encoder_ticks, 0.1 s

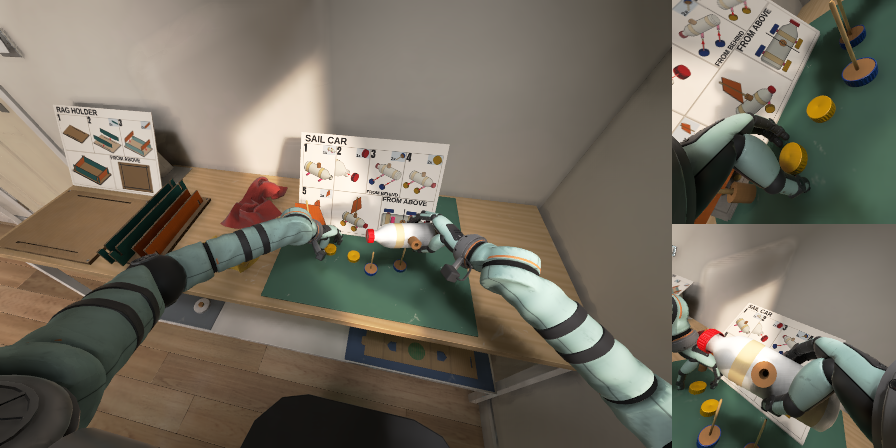R joints 29 41 -32 115 41 -46 62, 514 -80 195, 27 57 -78, 88 18 43, 46, tips 11 11 104, 20 70 106, 4 69 106. L joints 49 37 -55 76 58 -51 33, 572 137 20, 0 0 -100, -87 49 0, 55, tips 12 -6 104, 20 -73 105, 5 -73 105. Torso joints 266. Base. Head 11 42. Camera 127 16 642, 65 15 -74, 20 -98 -2
2381,2509,1682,3351,2513,1525,2748,46,11,11,104,20,70,106,4,69,106,2603,2466,1417,2913,2712,1472,2425,55,12,-6,104,20,-73,105,5,-73,105,266,0,0,2048,2177,2530

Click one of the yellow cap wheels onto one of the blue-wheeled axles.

2277,2407,1690,3311,2258,1758,2621,31,15,48,92,18,50,102,4,51,101,2602,2465,1417,2910,2709,1477,2422,54,13,-6,104,20,-73,106,5,-73,106,267,0,0,2048,2177,2530
